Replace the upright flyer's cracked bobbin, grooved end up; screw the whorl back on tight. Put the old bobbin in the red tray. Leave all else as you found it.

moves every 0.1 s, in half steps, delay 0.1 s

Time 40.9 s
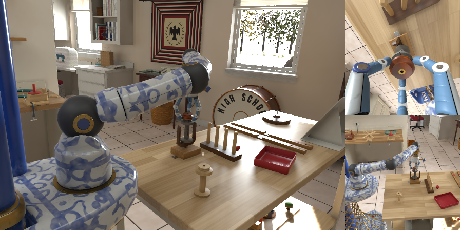C517 R520584531500600501482501402054t500464646i530517646m471517647e518530449

R500500500500586500500t500491500m493504500e498494503
R500498500500608500500t500495500i505503500
R500498500500612500500
R500498500500612500500e494486501
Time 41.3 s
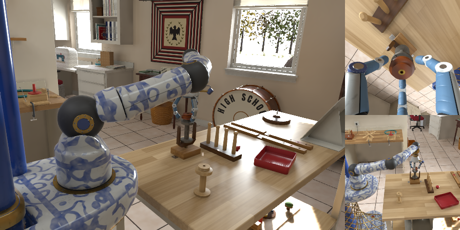C517 R520584531500600500436500423068t500457646i536520646m464521646e517529449

R500500500500610500500
R500500500500610500500e496490502
R500498500500612500500
R500498500502612501500
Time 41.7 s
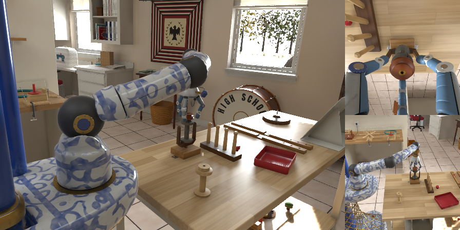C517 R520584531500600500400500492069t500458646i537521646m463521646e516526449

R500498500502612501500e496486500
R500498500500612500500
R500500500500612500500
R500500500500610500500e493486500
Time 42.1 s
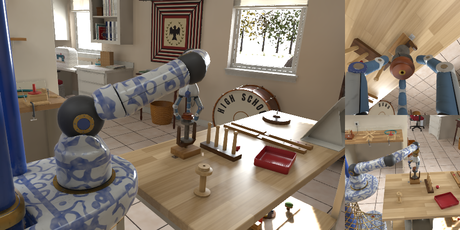C517 R520584531500600500419500559069t500458646i537521646m463521646e515522449

R500500500502610501500
R500498500502610501500
R500498500500610500500e492486502
R500498500500610500500
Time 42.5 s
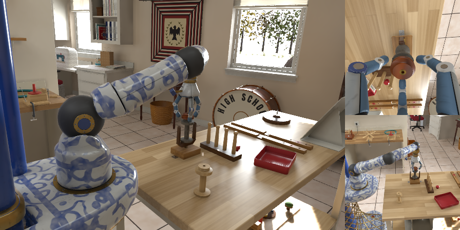C517 R520584531500600500496500600069t500458646i537521646m463521646e513518449

R500500500502612501500
R500498500502612501500e490482501
R500498500502612501500
R500500500500610500500
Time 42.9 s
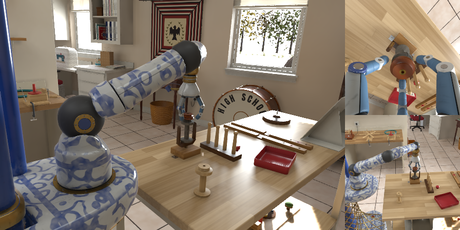C517 R520584531500600500561500579069t500458646i537521646m463521646e511515450

R498498499500610500500e486482503
R500498500502612501500
R503500499502612501500
R500500500500612500500e485482505
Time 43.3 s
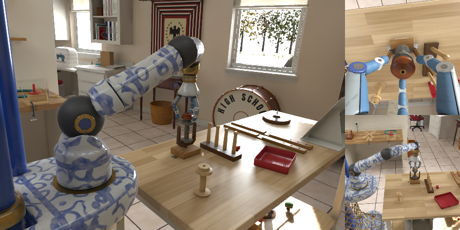C517 R520584531500600500600500501069t500458646i537521646m463521646e508511450

R497498501500610500500
R500498500500610500500
R500498500502610501500e482484505
R500500500502612501500
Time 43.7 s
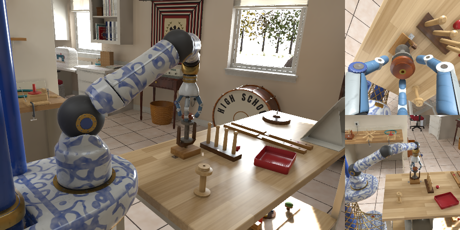C517 R520584531500600500577500436069t500458646i537521646m463521646e504507452

R500500500500604500500
R500498500500566500500e491490504
R500498500500526500500
R501500498
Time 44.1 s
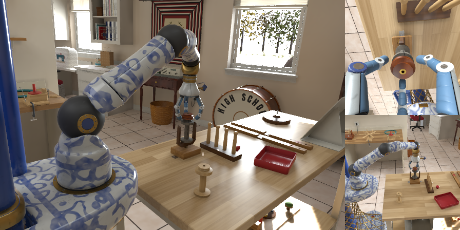C517 R520584531500600500513500401069t500458646i537521646m463521646e501505453

hold
hold
hold
hold
R500502500
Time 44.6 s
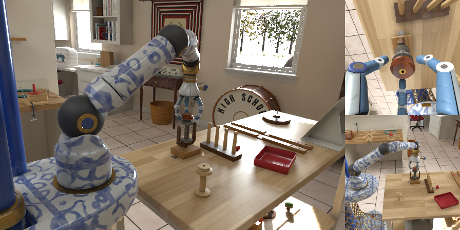C517 R520584531500600500508500400069t500458646i537521646m463521646e501505453

hold
hold
hold
Rt500505500i495498500m505497500
R500498500500498500500t500511500i490495500m510495500
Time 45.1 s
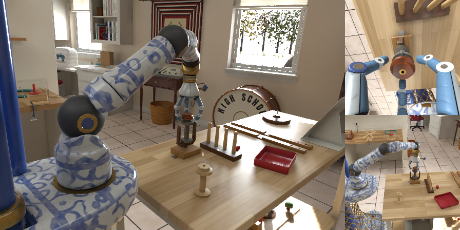C517 R520585531500600500508500400069t500458646i537521646m463521646e501505453

R500498500500496500500t500511500i490494500m510494500
R500500500500496500500t500511500i490494500m510494500
Rt500505500i499499500m501499500
R501500498500490500500t500509497i487493495m513493495
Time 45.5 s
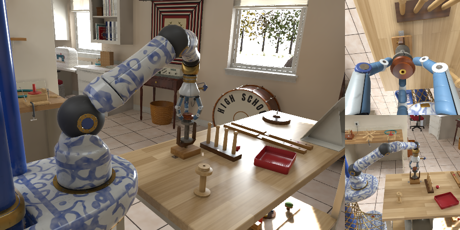C517 R520584531500600500510500401051t500467647i529517647m471517647e501505453

R501500498500452500500t500519492i475485488m525486488
R501500498500414500500t500526488i467480481m534481481e516514494
R501500498498394499500i468481482
R501500498498390499500e520520491
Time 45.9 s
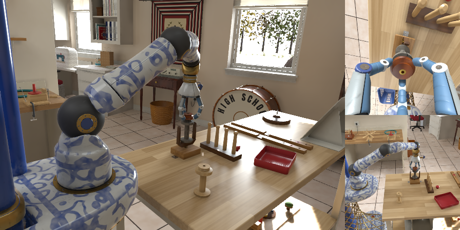C517 R520585531499600500550500413048t500469646i527516646m472516646e503506452

R501500498500390500500m533483482
R501500498500388500500
R501500498500388500500e516518494
R501500498500388500500
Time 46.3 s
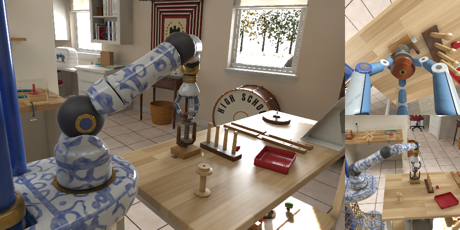C517 R520584531500600500597500475048t500469646i527516646m472516646e506509451

R501500498500390500500e518520495
R501500498499390497500
R503500499500388500500e515520495
R501500498500388500500
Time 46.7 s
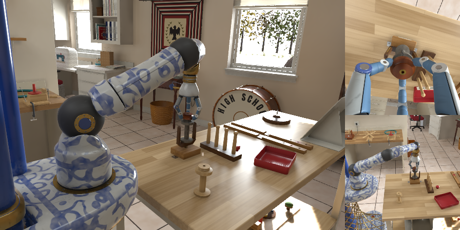C517 R520584531500600500585500552048t500469646i528516646m472516646e510513450

R503500499500388500500e514522497
R501500498498390499500
R500500500498390499500e510522499
R500500500500388500500
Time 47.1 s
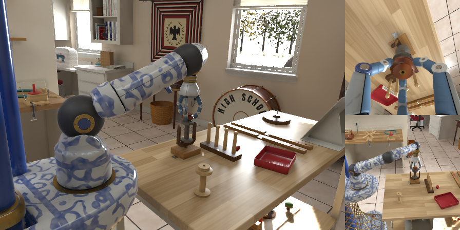C517 R520584530500600500531500595048t500469646i528516646m472516646e512517449

R500500500500388500500
R500500500500390500500e510518499
R500502500500390500500
R500502500500388500500
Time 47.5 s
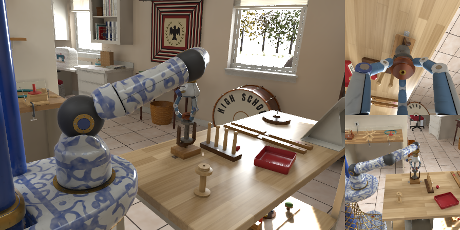C517 R520584531500600500445500584048t500469646i527517646m472516646e514521449

R500500500500388500500e506518502
R500502500500388500500i470480482
R499502497500390500500e507518500
R499502497499388497500
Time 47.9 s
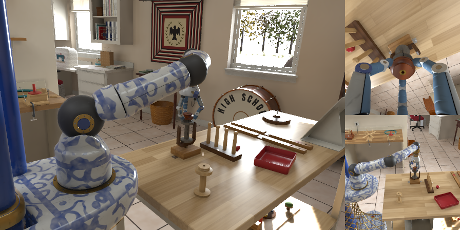C517 R520584531499600500402499518048t500469646i527517646m472516646e516525449

R498502499500388500500e506516499
R499502497500388500500
R499502497500388500500e506516502
R499502497498390499500i470481483m534484482
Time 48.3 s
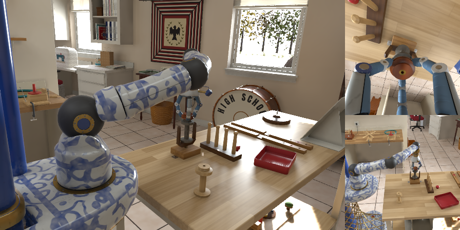C517 R520584531500600500418500442048t500469646i527516646m472515646e517527449

R499502497500388500500e504512500
R499502497500396500500
R499502497500432500500
hold
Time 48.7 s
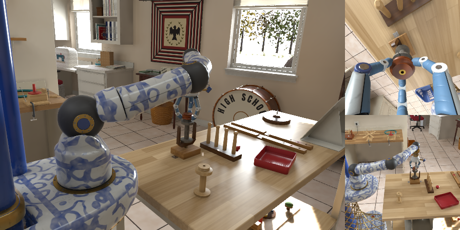C517 R520584531500600501480500402048t500468646i527516646m472515646e517530449

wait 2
Rt500513495i484490493m518492493
Rt500501500i499500500m501500500e502506501
R501502498498504499500t500499500i501500500m499500500
R501502498500506500500t500499500i501501500m499501500
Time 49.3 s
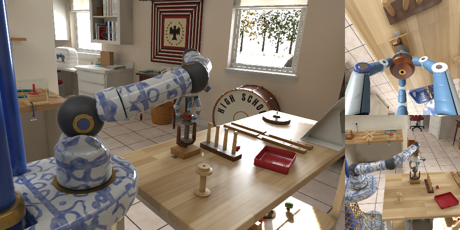C517 R520584531500600501485501401049t500467646i528516646m472515646e518530449

R501502498500506500500t500499500i501501500m499501500
R501502498500512500500t500498500i502501500m499501500
R500500500500546500500t500493500i507504500m493505500
R498498499500586500500t500491500m492505500e498492499
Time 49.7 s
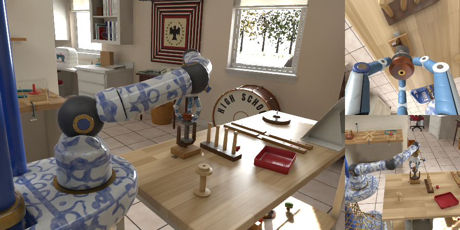C517 R520584531500600500482500402054t500464646i530516646m469517646e518530449

R500498500500608500500t500494500i505504500m494504500
R500500500500610500500t500498500m498501500e497490501
R500498500500610500500
R500498500500612500500e496488500
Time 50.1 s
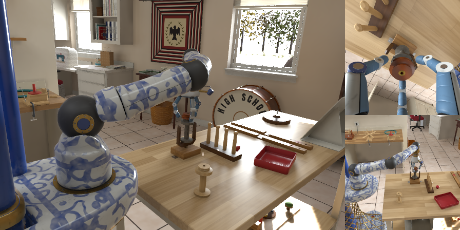C517 R520584531500600500422500437069t500457646i536521646m463521646e517528449

R500500500500612500500
R500500500500610500500e496488500
R500498500500610500500
R499498502502612501500e496488500
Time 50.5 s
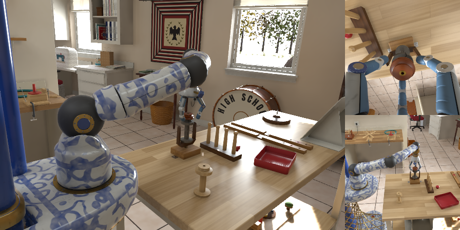C517 R520584530500600500400500502069t500457646i536521646m463521646e516525449

R500498500500612500500
R500500500500612500500
R500500500500610500500e493486500
R500498500502610501500
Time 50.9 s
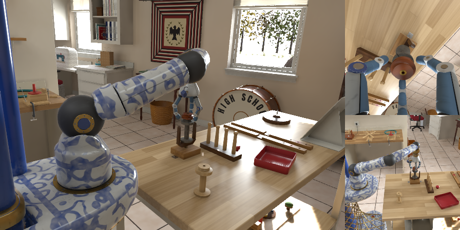C517 R520584531500600500440500580069t500457646i536521646m463521646e514521449

R500498500502612501500
R500498500500612500500e492484502
R500500500500610500500
R500500500500610500500
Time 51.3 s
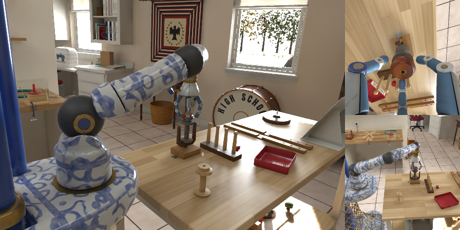C517 R520584531500600500516500599069t500457646i536521646m463521646e513518449

R500498500500610500500e487482501
R500498500502610501500
R500500500502612501500e490484501
R498498499500612500500
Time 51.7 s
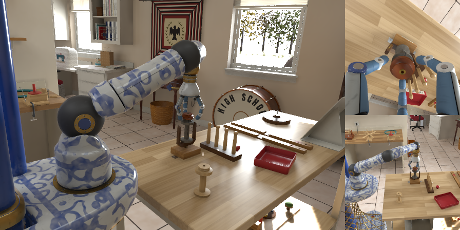C517 R520584531500600500582500558069t500457646i536521646m463521646e510514450

R498498499500610500500e488482504
R500498500500610500500
R500500500502612501500
R500500500502612501500e485484505
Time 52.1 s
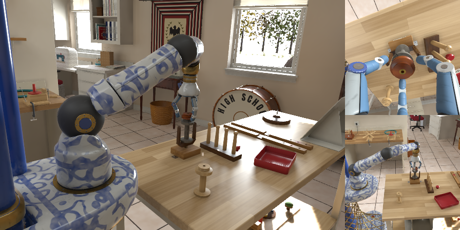C517 R520584530500600500598500481069t500457646i536521646m463521646e508511451

R500498500500610500500
R500498500500610500500
R499498502501610498500e484482506
R500500500500604500500
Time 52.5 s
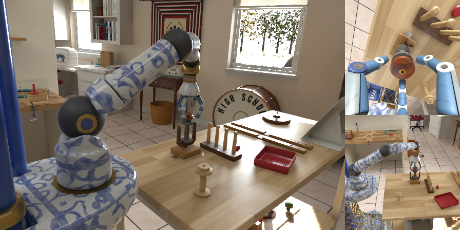C517 R520584531499600500555500416069t500457646i536521646m463521646e504507452

R500500500500566500500
R500500500500526500500
hold
hold
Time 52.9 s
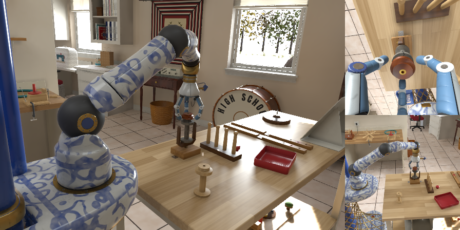C517 R520584531500600500508500400069t500457646i536521646m463521646e502505453

R500498500500498500500t500502500i498499500m502499500
R500498500500496500500t500508500i493496500m507496500
Rt500512500i490494500m510494500
R500500500500496500500t500512500i490494500m510494500
